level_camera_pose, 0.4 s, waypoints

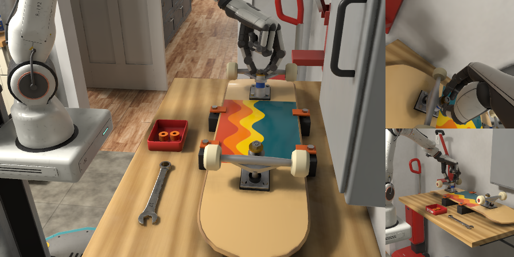R 171 432 1081, 0 97 -24, 93 -9 -35, 19, tips 21 46 176, 34 86 178, 9 87 178, -14 59 83, -31 57 75. Base. Camera 573, -2 50 87, 100 4 0
R543608520500597476593491465019t500500500i500500500m500500500r500500500l500500500 B500500500

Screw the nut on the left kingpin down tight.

R543608520502598480600500509019t501500501i500501500r499499507l501499506
